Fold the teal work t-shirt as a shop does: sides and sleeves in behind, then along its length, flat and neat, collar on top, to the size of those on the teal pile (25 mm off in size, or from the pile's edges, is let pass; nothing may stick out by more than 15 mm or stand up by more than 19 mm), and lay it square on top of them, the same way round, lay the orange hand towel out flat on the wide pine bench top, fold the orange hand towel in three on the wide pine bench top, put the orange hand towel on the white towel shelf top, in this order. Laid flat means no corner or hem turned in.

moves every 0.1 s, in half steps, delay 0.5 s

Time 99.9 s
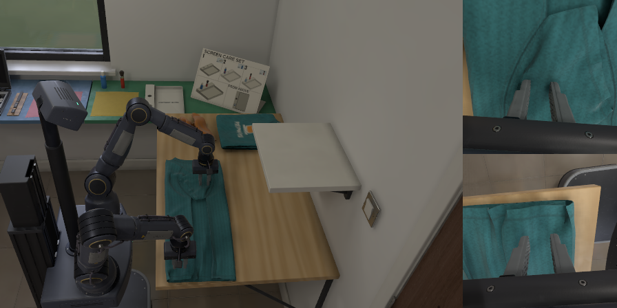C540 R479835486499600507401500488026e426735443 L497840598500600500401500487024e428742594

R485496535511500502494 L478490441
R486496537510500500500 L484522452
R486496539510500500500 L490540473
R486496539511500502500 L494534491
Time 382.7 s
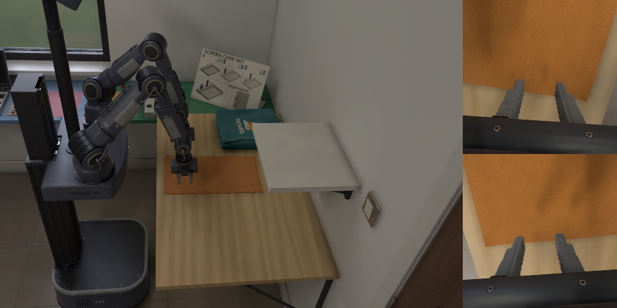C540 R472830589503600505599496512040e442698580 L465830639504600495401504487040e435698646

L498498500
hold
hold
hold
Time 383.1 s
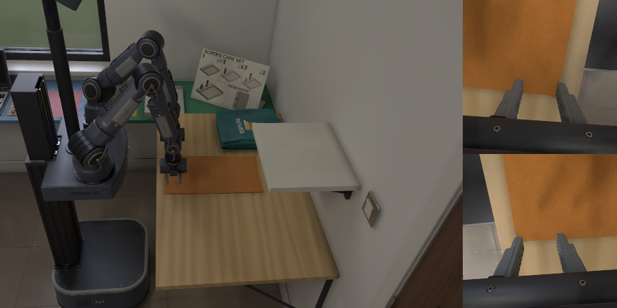C540 R463830588500600505599500513043e441697580 L456830638500600494401500487043e434697646

R484512499 L495514505
R473526498 L489528508
R480534499 L491534506
R492534499 L494534501
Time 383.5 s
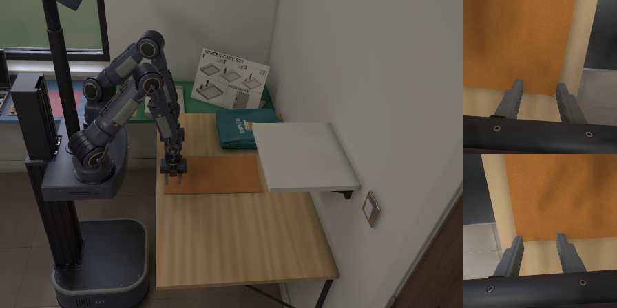C540 R463830588499600505599500513043e441697580 L456830638500600494401499487043e434697646

R498532498 L498530500
R498528498 L498526500
R498520500 L498520498
R498512500 L500514498
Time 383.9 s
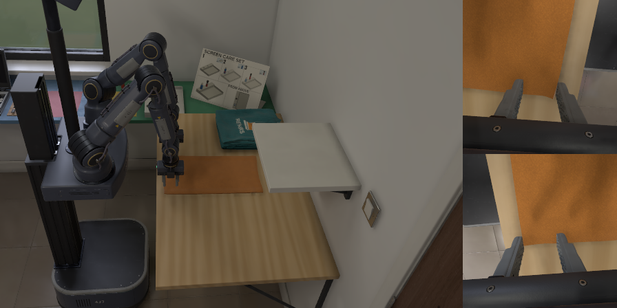C540 R459834588499600505599500513043e443698580 L455835639500600494401499487043e436699647

R498506500500500500497 L498506500500500500497
hold
hold
R498502498500500500509 L498502500500500500509
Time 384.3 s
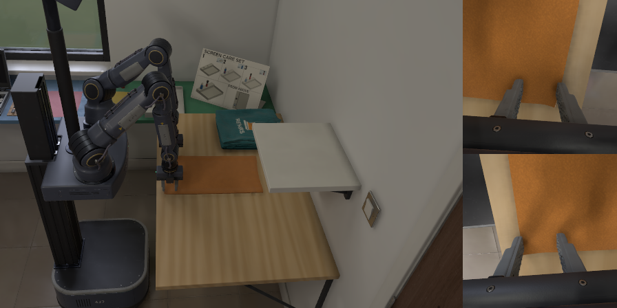C540 R459842588499600505599500513043e449705581 L455842639500600494401499488043e442706647

R498502498500500500504 L498502500500500500504
hold
hold
hold
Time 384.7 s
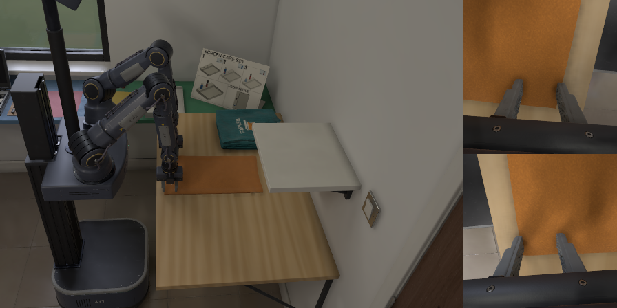C540 R459842588499600505599500513043e450706581 L455842639500600494401500488043e443706647

hold
hold
R498502500500500500505 L498502500500500500505
hold
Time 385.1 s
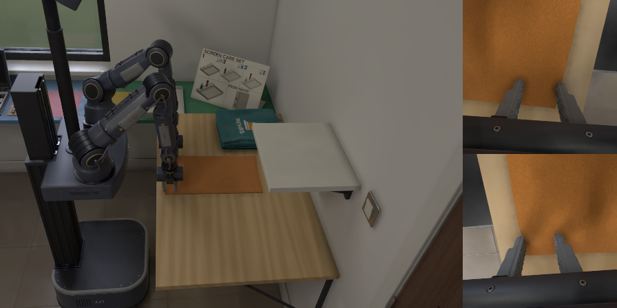C540 R459842588500600505599500513037e450706581 L455842639500600494401500488041e443706647

hold
hold
R498502498500500502506 L498502500500498500506
hold
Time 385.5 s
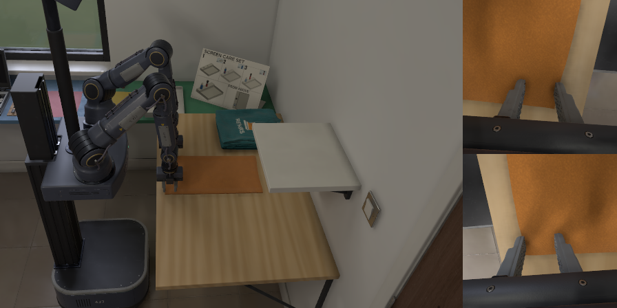C540 R459842588500600505599500513033e450706581 L455842639500600494401500488033e443706647

R498502498500500500490 L498502500500500500490
L498502500500500500490
R496502499500500500505 L498502500500500500505
hold
hold
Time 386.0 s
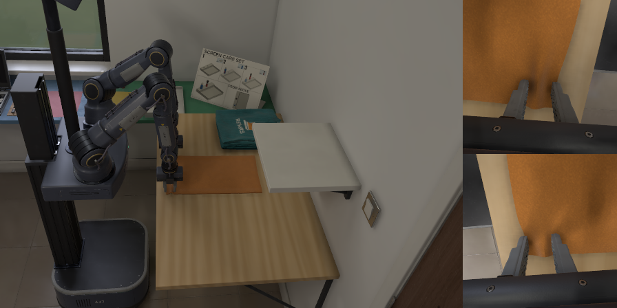C540 R459842588499600505599500513029e450706580 L455842639501600494401500487029e443706647

hold
hold
hold
R498502498500500502495 L498502500500500500496
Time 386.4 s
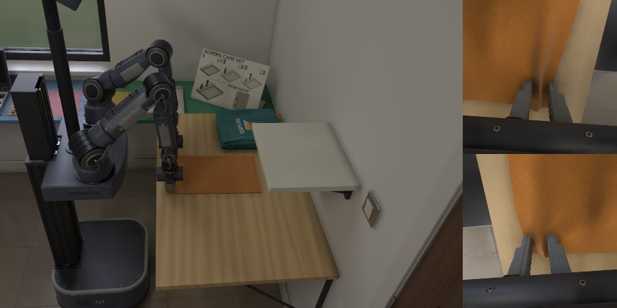C540 R459842588500600505599499513020e450706580 L455842640501600494401500487020e443706647

hold
hold
hold
hold
hold
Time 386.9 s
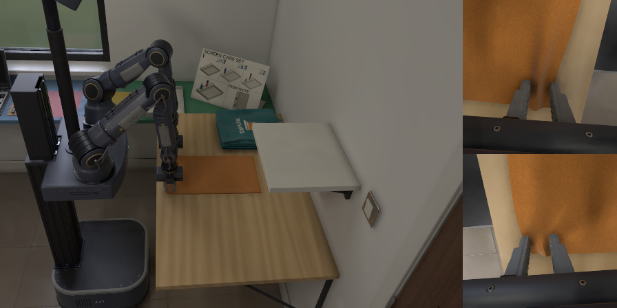C540 R459842588500600505599499513025e450706580 L455842640501600494401500487024e443706647

R496502499498500500495 L498502500500500502495
hold
hold
hold
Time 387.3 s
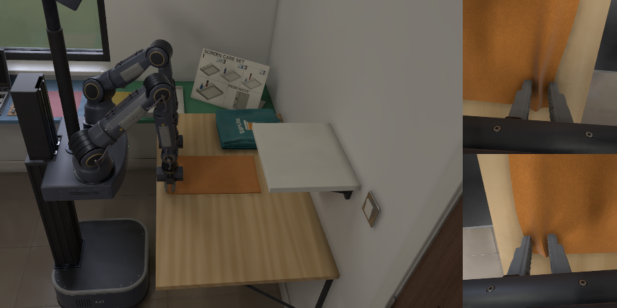C540 R459842588499600506599500513021e450706580 L455842640501600494401500487021e443706647

R498502500500502500495 L498502498500500500495
hold
hold
R496502499
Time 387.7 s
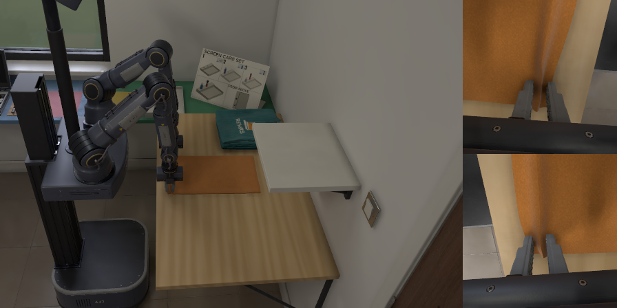C540 R459842588500600505599500513016e449706581 L455842640500600494401499488016e443706647

R496502499500500502497 L496502501500500500496
R496502499500500502505
hold
hold
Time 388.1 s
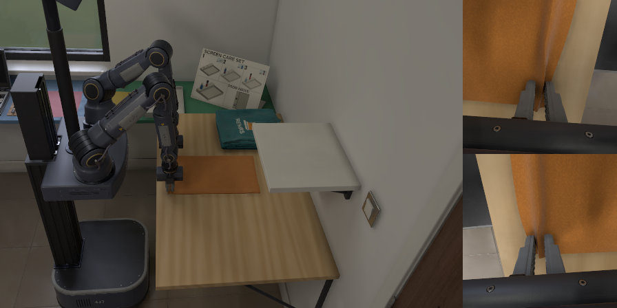C540 R459842588500600505599500512012e449706581 L455842639500600495401500488012e443706646

hold
L498502500500500500496
hold
L496502499500498500504
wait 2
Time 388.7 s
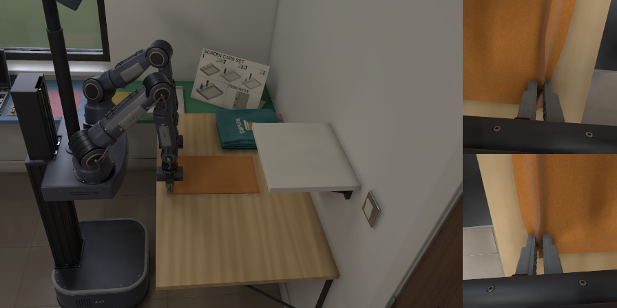C540 R459842588499600505599500512008e449706581 L455842640501600495401500488007e443706646

R498498500500500500500 L498498500
hold
R498500498500500500490
hold
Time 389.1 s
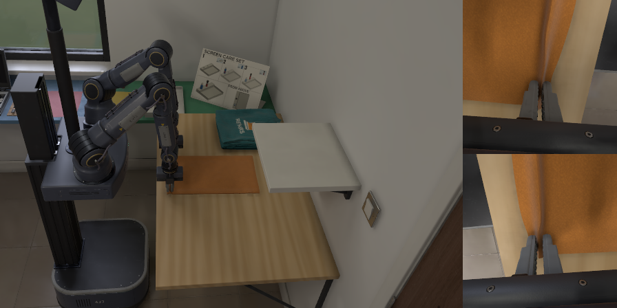C540 R459842588499600505599500512008e449706581 L455842639501600495401500487005e442706646

hold
R498500500500500500504 L500500500500500500497
R498500500500500500495
hold
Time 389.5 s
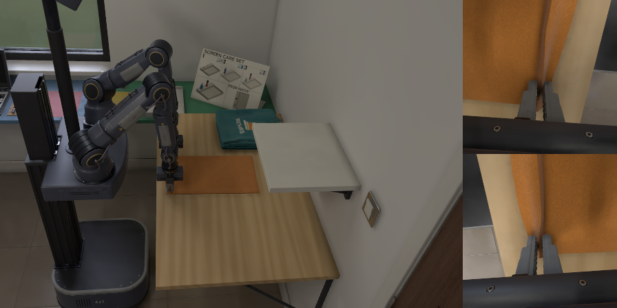C540 R459842588499600505599500512007e449706581 L455842640501600495401500487007e442706646

L498500498
hold
hold
hold
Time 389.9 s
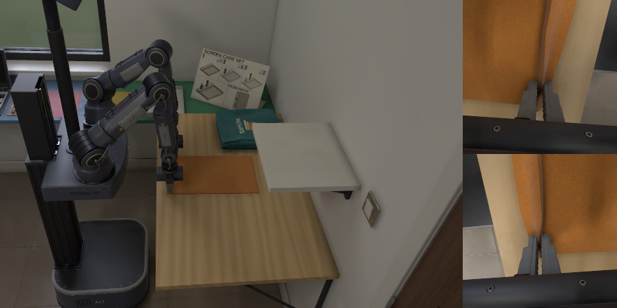C540 R459842588499600505599500512004e449706581 L455842640500600495401500487007e442706646

L498498500500500498490
R500490500 L498490500
R500478502 L498480500
R500468502 L498470500
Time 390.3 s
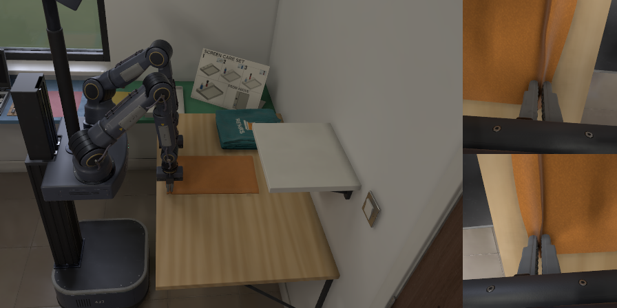C540 R459842588499600505599500512004e449706581 L455842639500600495401500487005e442706646

R500462502 L498462500
R498456500 L496454501
R494448499 L494446499
R489440498 L489440498
R488436498 L488436498
